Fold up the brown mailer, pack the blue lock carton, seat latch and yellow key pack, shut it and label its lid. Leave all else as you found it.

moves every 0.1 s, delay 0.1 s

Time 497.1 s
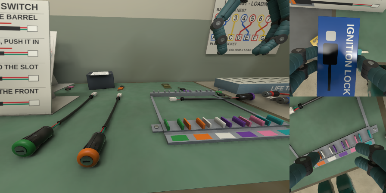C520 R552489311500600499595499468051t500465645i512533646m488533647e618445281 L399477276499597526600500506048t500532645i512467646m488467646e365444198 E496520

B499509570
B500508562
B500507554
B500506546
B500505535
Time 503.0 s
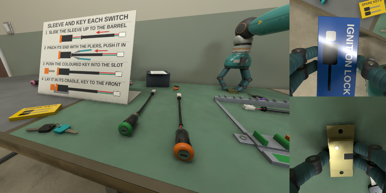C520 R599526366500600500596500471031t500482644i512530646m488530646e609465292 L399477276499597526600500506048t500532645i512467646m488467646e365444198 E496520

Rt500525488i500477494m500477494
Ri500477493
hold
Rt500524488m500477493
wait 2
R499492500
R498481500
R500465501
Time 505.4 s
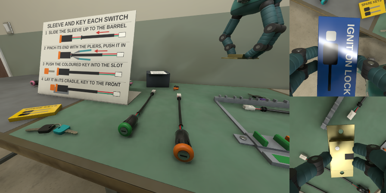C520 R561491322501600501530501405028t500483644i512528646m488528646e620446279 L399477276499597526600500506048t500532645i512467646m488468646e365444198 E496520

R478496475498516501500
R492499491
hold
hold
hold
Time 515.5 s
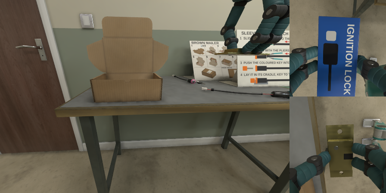C520 R551489311500600500507500400028t500482645i512527646m488527645e618445281 L399477276499597526600500506048t500532645i512467646m488468646e366444198 E496520

B500513498
B500511498
B500510498
B500509499
B500508499
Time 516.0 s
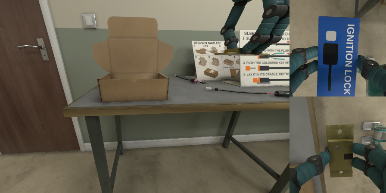C520 R551489311500600500507500400028t500482645i512527646m488527645e618445281 L399477276499597526600500506048t500532645i512467646m488468646e365444198 E496520

B500507499
B500506499
B500505499
hold
B500502500
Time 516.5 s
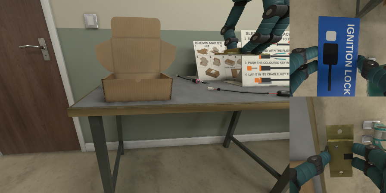C520 R551489311500600500507500400028t500482645i512527646m488527645e618445281 L399477276499597526600500506048t500532645i512467646m488468646e365444198 E496520

hold
hold
hold
hold
L519503516
L537507533
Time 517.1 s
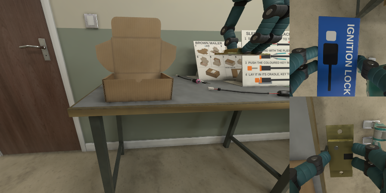C520 R551489311500600500507500400028t500482645i512527646m488527645e618445281 L399477276499597526600500506048t500532645i512467646m488468646e365444198 E496520

L545509541
L545508540
L544507538
L544508538
L544508539e521494569
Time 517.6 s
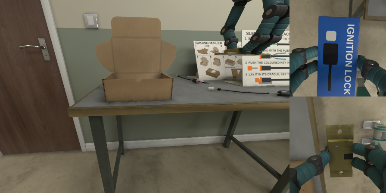C520 R551489311500600500507500400028t500482645i512527646m488527645e618445281 L421481295499597525600500506048t500532645i512467646m488468646e364436234 E496520

L544508540
L544508539501500500500
L544509538
L543508539501500500500
L543508539e540502545
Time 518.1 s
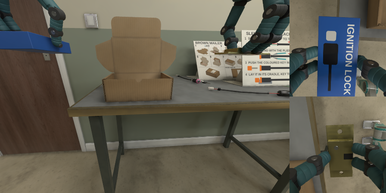C520 R551489311500600500507500400028t500482645i512527646m488527645e618445281 L446486316499597525600500506048t500532645i512467646m488468646e379435269 E496520

L543508539e543501540
L543507539501500500500
L543507539
L542508538
L538514535
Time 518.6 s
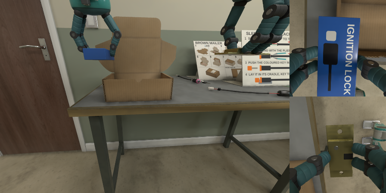C520 R551489311500600500507500400028t500482645i512527646m488527645e618445281 L470491337498597525600500507048t500532645i512467646m488468646e403437290 E496520

L534521531
L525528523
L516533515
L506535508501500500500
L501535503
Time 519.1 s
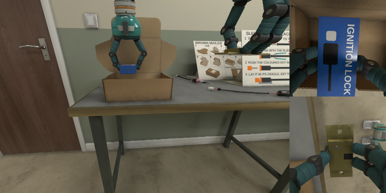C520 R551489311500600500507500400028t500482645i512527646m488527645e618445281 L487503351498597525600500507048t500532645i512467646m488468646e422445300 E496520

L500536500e500514502
L500536499
L500526500
L499519500
L499508500
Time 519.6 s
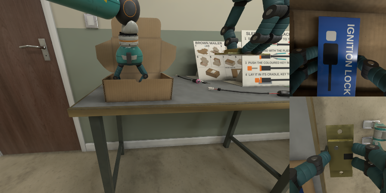C520 R551490311500600500507500400028t500482645i512527646m488527645e618445281 L487522351498597525600500507048t500532645i512467646m488468646e423454301 E496520

hold
L500500500
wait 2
Lt500478495i500519496m500520495
Lt500493499i500507499m500507499
Lt500501500i500499500m500499500
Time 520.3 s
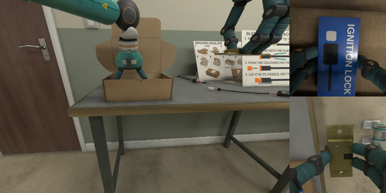C520 R551489311500600500507500400028t500482645i512527646m488527645e618445281 L487524352499597526600500507049t500534645i512467646m488468646e423455301 E496520

Lt500501500i500498500m500498500
Lt500502500i500497500m500497500
Lt500503500i500496500m500496500
Lt500505500i500495500m500495500
Lt500504500i500497500m500497500
Lt500502500
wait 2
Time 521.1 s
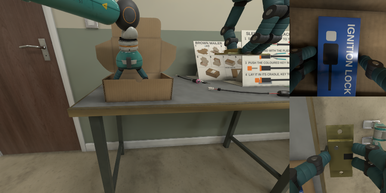C520 R551489311500600500507500400028t500482645i512527646m488527645e618445281 L487524352499597526600500507061t500540645i512461646m488461646e423455301 E496520

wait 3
L500498500
L500489500
L500476500
L500464499
R497500503 L499457497
R483502517 L493457492
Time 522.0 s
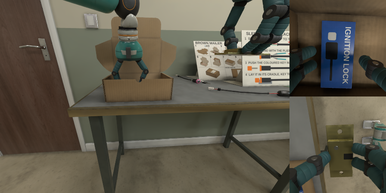C520 R551490311500600500507500400028t500482645i512527646m488527645e618445281 L487515351499597526600500507061t500540645i512461646m488461646e422450301 E496520

R468504532 L486461485
R460505539m500480494 L477468478
R458505541 L471474472
R459505541 L466484467
R460505540501499500500 L464492466
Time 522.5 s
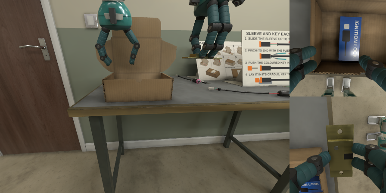C520 R535491327500600499507499400028t500482645i512527646m488527646e601449297 L478495342498596526600500507061t500540645i512461646m488461646e411440295 E496520

R460505540 L463496465e461493474
R460506540 L463496464e461492470
R463513534 L463496465
R468521527502500500500 L463496465
R476529518 L463497465
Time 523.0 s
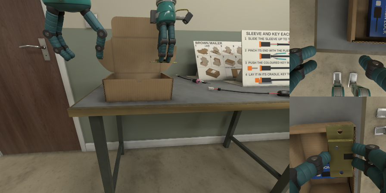C520 R514496348500600499507499400028t500482645i512527646m488527646e575451308 L458492323498596527600500507061t500540645i512461646m488461646e389436280 E496520

R484533511 L464496465
R493535506 L464496465499500500500
R498535502 L466496467
R500534500 L479498480
R500534499 L492499493
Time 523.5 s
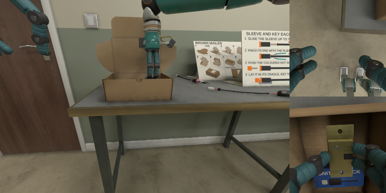C520 R507513354500600500507500400028t500482645i512527646m488527646e567460310 L438490305499596527600500507061t500540645i512461646m488461646e371436256 E496520

R500526500 L500500500
R501518500
R500508500
hold
hold
